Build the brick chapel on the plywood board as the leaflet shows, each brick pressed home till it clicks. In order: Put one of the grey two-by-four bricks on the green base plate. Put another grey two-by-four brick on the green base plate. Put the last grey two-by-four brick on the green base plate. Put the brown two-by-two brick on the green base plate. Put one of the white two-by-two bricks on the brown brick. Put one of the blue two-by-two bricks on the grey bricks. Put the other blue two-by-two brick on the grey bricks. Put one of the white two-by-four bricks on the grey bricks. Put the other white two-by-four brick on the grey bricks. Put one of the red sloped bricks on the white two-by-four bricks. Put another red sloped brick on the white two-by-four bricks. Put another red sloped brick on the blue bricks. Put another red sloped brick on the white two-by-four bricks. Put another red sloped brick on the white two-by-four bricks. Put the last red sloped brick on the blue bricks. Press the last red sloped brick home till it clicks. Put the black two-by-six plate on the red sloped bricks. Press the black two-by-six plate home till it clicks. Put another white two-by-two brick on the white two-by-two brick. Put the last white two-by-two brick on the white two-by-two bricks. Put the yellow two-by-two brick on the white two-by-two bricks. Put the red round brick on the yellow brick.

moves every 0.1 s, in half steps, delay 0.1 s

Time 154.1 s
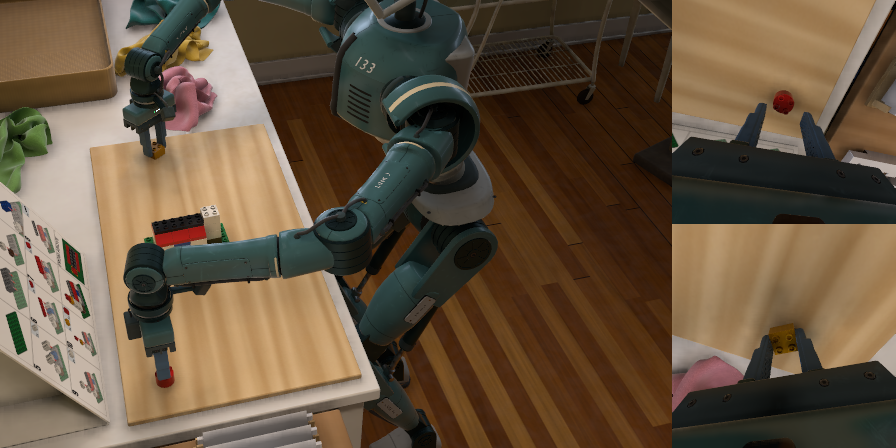C541 R411804666500600500436500423031e452727725 L435794504500600500529500404046e509732513

R502468500
R504452489500502502500
R513448476502506500500
R528454445500512500500e487470470
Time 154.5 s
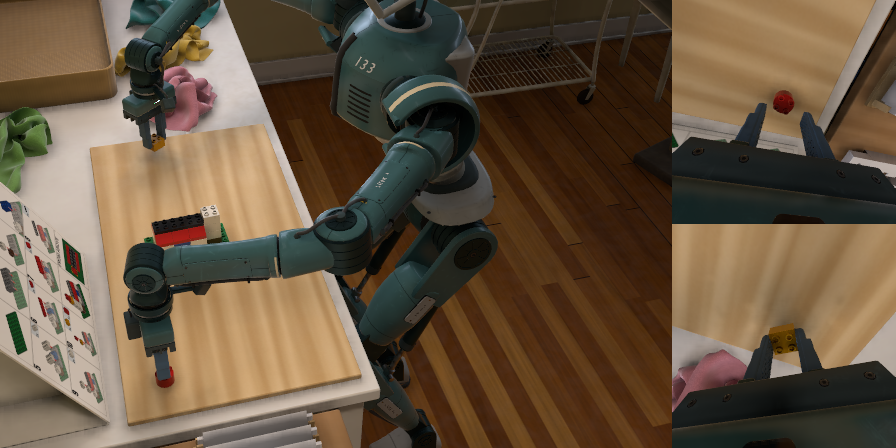C541 R412796665499600500435500424031e453725726 L435794504500600500529500404046e509732513

R542466417500518500500
R550472402500522500500
R553472395500522500500
R557474392500524500500
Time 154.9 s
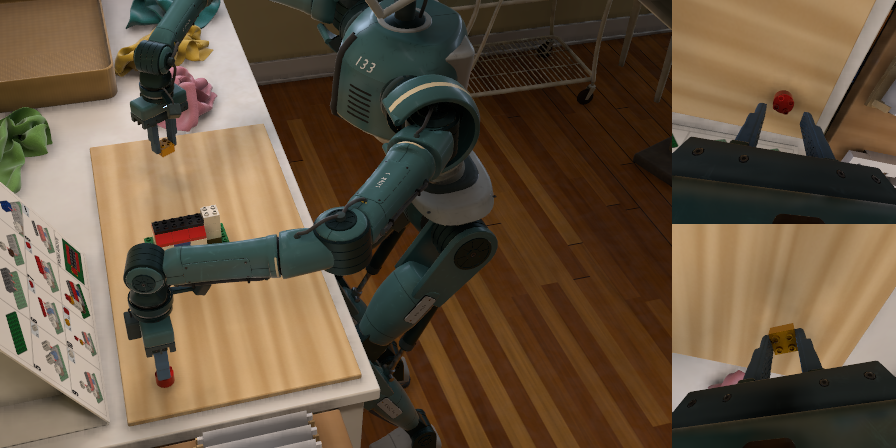C541 R421789647500600500425500434031e449720717 L435794504500600500529500404046e509732513

R557474392500524500500
R557474391500524500500
R555474391500524500500
R555474391500524500500e501480401
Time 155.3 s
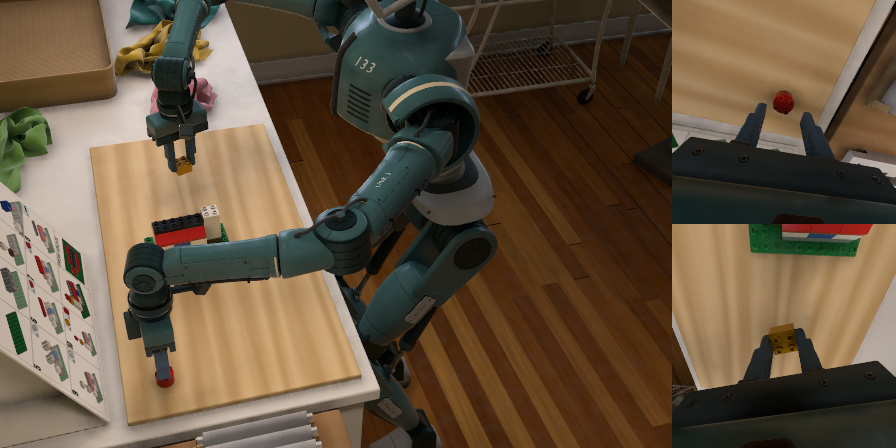C541 R433783623500600501414500448031e445717698 L435794504500600500529500404046e509732513

R557474391498524500500e509478398
R553482397498524502500
R547492408500522500500
R534498432500516500500
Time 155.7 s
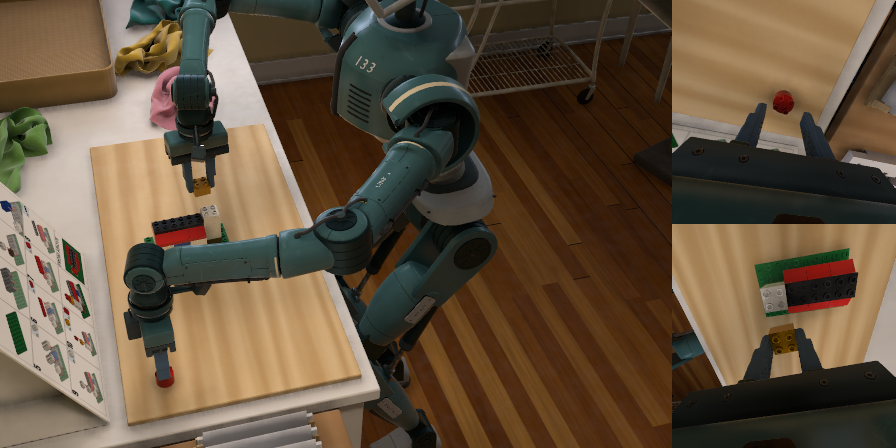C541 R444778600500600500406500465031e447713676 L435794504500600500529500404046e509732513

R522500458498510500500
R509500480498506500500
hold
hold
